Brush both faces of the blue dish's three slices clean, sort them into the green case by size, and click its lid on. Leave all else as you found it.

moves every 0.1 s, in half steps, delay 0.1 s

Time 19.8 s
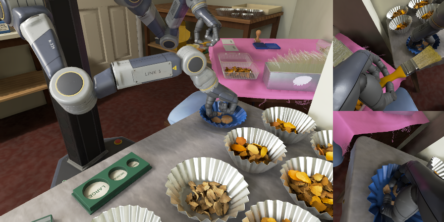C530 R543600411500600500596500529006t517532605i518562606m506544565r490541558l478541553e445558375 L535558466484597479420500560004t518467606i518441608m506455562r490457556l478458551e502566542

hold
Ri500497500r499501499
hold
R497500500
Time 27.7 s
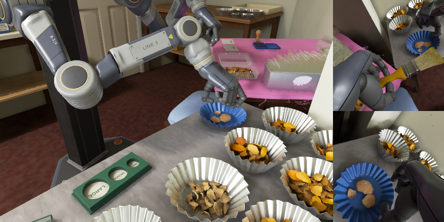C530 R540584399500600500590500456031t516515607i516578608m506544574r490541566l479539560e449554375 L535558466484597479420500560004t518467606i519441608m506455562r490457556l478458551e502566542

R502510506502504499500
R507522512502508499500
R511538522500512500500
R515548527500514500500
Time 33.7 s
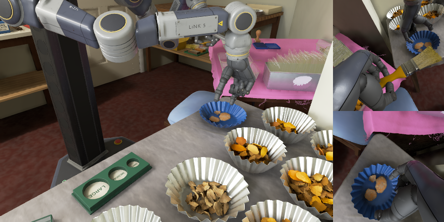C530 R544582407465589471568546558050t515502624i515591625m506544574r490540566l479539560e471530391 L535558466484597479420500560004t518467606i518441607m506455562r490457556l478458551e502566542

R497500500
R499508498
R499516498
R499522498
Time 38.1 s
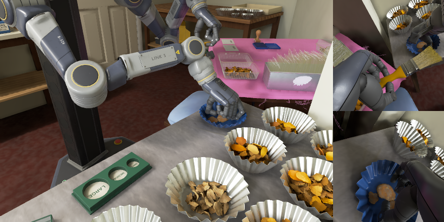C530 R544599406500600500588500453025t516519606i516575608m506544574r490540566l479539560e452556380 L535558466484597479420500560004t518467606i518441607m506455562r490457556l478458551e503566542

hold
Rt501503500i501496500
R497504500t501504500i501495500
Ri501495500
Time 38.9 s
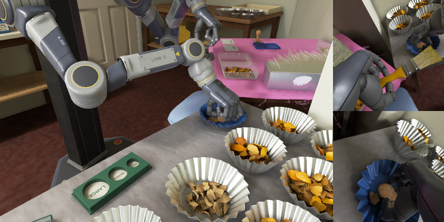C530 R544599406500600500588499453018t517523606i517568607m506544574r490540566l479539560e452556380 L535558466484597479420500560004t518467606i518441607m506455562r490457556l478458551e503566542

Rt500502499i500498499m500500498r500500498l500500498
Rt500503499m500500497r500500497
Rt500504499i500497499m500500497l501500497
Rm500500497r500500497
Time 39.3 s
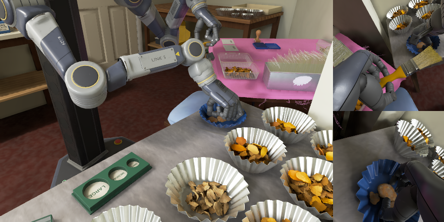C530 R544600406500600500588499453016t517524606i517568607m507544571r490540563l479539558e452556380 L535558466484597479420500560004t518467606i518441607m506455562r490457556l478458551e503566542

Ri501496499m500500497r500500497l501501497
Rm500500497
Rm500500497r500500497l500500498
Rm500500497l500500498 Lt501494497i501506497
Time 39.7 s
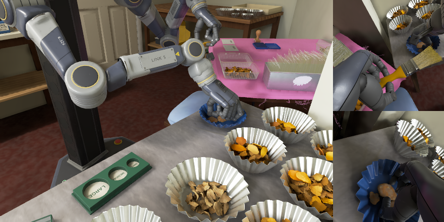C530 R544600406500600500588499453015t517525606i518568607m507544567r490540560l479540555e452556380 L535558466484597479420500560004t518467606i518441607m506455562r490457556l478458551e503566542

hold
Rt500502500i500495500m500501498r500501499l500501499
R496498501
R496494501
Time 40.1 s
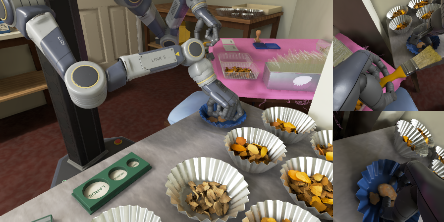C530 R544599406500600500588499453015t517526606i517567608m507545565r490541558l479540553e452556380 L535558466484597479420500560004t518467606i518441607m506455562r490457556l478458551e503566542

R497492500t501503499i501495498r499501499l500501499e502490496
R499486498t500503499i501495498
R497480500t500502499i501496498m500499501r500501500l500500501
R497470500m500499502r500500502
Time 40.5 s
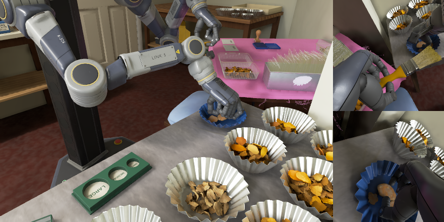C530 R544597406500600500588500453014t518526606i517566608m507545565r490542558l478541552e452554379 L535558466484597479420500560004t518467606i518441607m506455562r490457556l478458551e502566542

R495462496m500499502
R483458487500494500500m500500502l501499501
R466458478500490500500
R443466460500482500500e449504451
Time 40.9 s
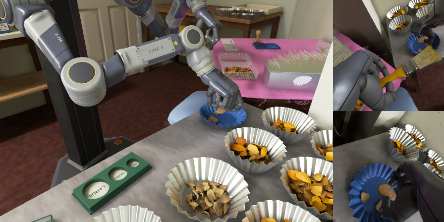C530 R541588403500600499590500456014t518526606i518566608m507544567r490542560l479540554e450553375 L535558466484597479420500560004t518467606i518441607m506455562r490457556l478458551e502566542

R426478447501476502500e423514443
R416492440501474502500e406524447
R413502440500472500500r500500501e396526457
R413508440500472500500t499502499e392524468
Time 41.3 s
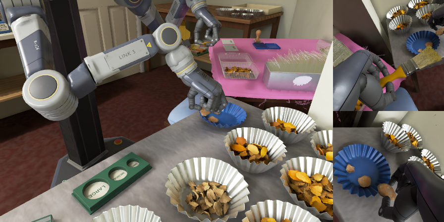C530 R521586389501600500597499477014t518526606i518566608m507544567r490541560l479540554e430558364 L535558466484597479420500560004t518467606i518441607m506455562r490457556l478458551e503566542

R415512441501474502500i501495498m500500499r500500499e395520478
R417524442501474502500t499501499i500496498e396520490
R422536445500476500500e401520501
R438542456500480500500m500500501r500500501e421520511
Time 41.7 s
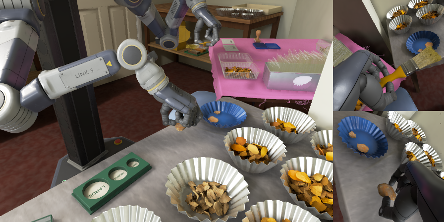C530 R506591378501600500600499494014t517526606i517566608m507544567r490541559l479540554e406563361 L535558466484597479420500560004t518467606i518441607m506455562r490457556l478458551e503566542

R456544468501486502500t499501500e445516516
R477540482500492503500e469512513
R492530496i501497499e489510508 L499500498
R498516501t500500499i500499500 L495504486503500498500
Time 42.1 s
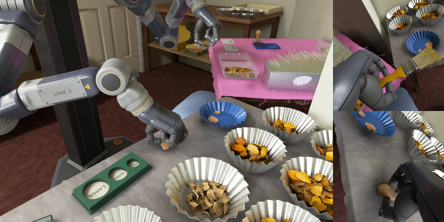C530 R500600374500600500600500501014t517526607i517566608m507544568r490541560l479540554e398566364 L535558466484597479420500560004t518467606i518441607m506455562r490457556l478458551e503566542

R498502501i500501500 L491510472505502496500
R497488500502500499500t500498500i499502500 L486520448508502494500
R499478498504500499500t500496501i500504500 L483530426512502489500
R500482497512500499500t500495500i500505500 L480534413515504487500t500493497i501507497
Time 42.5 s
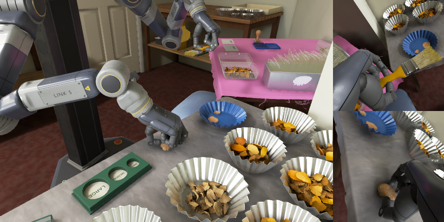C530 R500597374500600503600500501018t517523607i517569608m507544568r490541560l479540554e398565364 L532564452490599487421500561004t518467606i518441607m506455562r490457556l478458551e508565535

R499492498520498500500t499494500i499507500m500500503r500500502l500500502 L477536408515504487500e551480435
R498498497527498503500m500499505r500498503l500499503 L477536408515504487500t501492496i502509496e550478426
R500500497531498502500r500499504 L477536408513504488500t501490495i502510495e543480416
R500500497533498501500m500500503r500499503l500499502 L478536407513502488500t501488494i502511494e535480409
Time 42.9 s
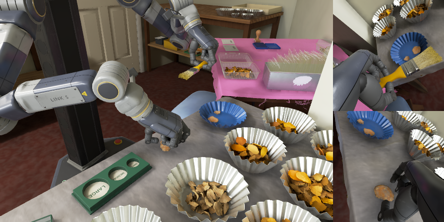C530 R500597374499598520600501502026t516518607i516575608m507543572r490540563l479539557e399565364 L529571435498600498423500564003t518467606i519441608m506455562r490457556l478458551e519561519

R499500498533498501500l500500502 L478538407515502487500t501487493i502513492e527478405
R499500498533498501500m500500501r500500502 L477538408515504487500t502486493i503514492e518478403
R502500499533498501500m500500501 L478536409513504488500e508480402
R502500499530498500500l501500501 L479536414512504489500e500482408
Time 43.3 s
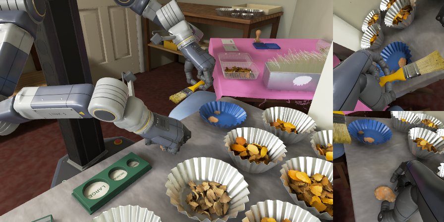C530 R500597374498590544600501504026t516518607i516575608m507543574r490540566l478539559e401566364 L525580414508599510424499565003t517466606i518442607m506455562r490457556l478458551e523556497

R499500498527498500500 L480532423511504487500e492480412
R498500501520500500500 L484524442507502490500
R498500501513500501500 L489514461504502495500
L495506484t502488494i503512493
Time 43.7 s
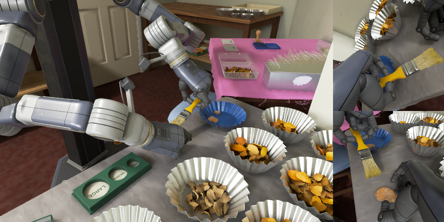C530 R500597374497581558600500505026t516518607i516575608m506543574r490540566l479539559e403566365 L522585401515598516426500567003t517466606i518442607m506455562r490457556l478458551e521552482

R501498502502500499500 L500500497500500500500t501493497i501508496
L500498503500500500500t501495498i499506497
Lt502495498i497506496
hold
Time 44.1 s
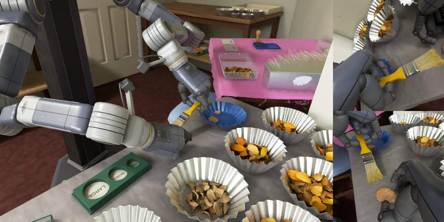C530 R500597374497581559600500505026t516518607i516575608m506543574r490540566l479539560e403567365 L522586400515597517426500567003t518466606i519441608m506455562r490457556l478458551e521552481

hold
R500500503 L501500504
R499500506
hold
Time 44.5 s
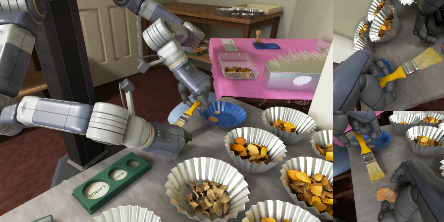C530 R500597375497581559600500505026t516518607i516575608m506543574r490540566l479539560e403567365 L522586400515597517426500567004t518467606i519441608m506455562r490457556l478458551e521552482

hold
hold
R510500503 L495500494
R518502504 L488506484
R515508504 L482514476
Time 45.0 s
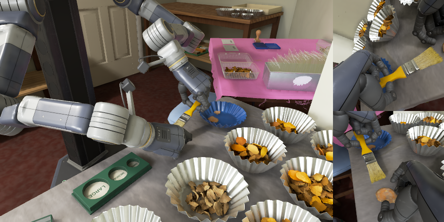C530 R502598375497581559600500505026t516518607i516575608m506543574r490540566l479539560e405566365 L521586399515597517426500567004t518467606i519441608m506455562r490457556l478458551e521552480

R507512502 L478520474
R501508502 L481524487
L487526502
L498516504
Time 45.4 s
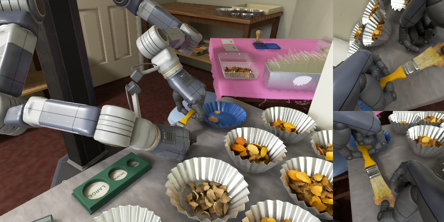C530 R503599375498581559600500505026t517519606i516575608m506543574r490540566l479539560e406566365 L517591395515597517426500567004t518467606i519441608m506455562r490457556l478458551e518554477

R500502503 L509504498
L517500493
L517498490e506488495
Rt498500500 L504498502
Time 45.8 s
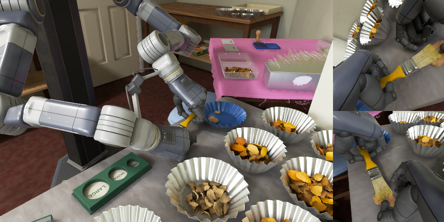C530 R504599375497581559600500505026t517518606i516575608m506543574r490540566l479539560e406567365 L519593394515597517426500567004t518467606i519441608m506455562r490457556l478458551e518553477

L489498516
L482498523
L485498521
L499500506
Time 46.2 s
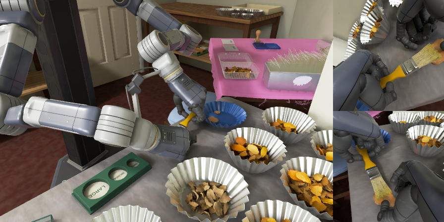C530 R504599375497581559600500505026t517518606i516575608m506543574r490540566l479539560e406567365 L517592397515597516426500567004t518467606i519441608m506455562r490457556l478458551e519555479

L514500492
Rt498500501 L522498486
L519498489
L504498502
